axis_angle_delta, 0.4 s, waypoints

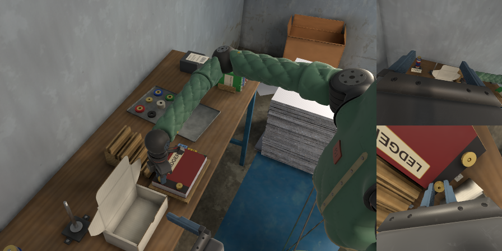R 707 -170 64, 0 0 -100, -57 82 0, 23. L 630 323 506, 88 -48 -7, -47 -88 12, 110. Base. Camera 543 626 1116, 5 -72 -69, -100 -6 -1

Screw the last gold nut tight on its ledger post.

right position: 0.0 0.0 0.1; rotation: 0.00 0.00 -1.00 30.3; gripper: 0.0
left position: 0.0 0.0 0.0
base: 0.0 0.0 0.0
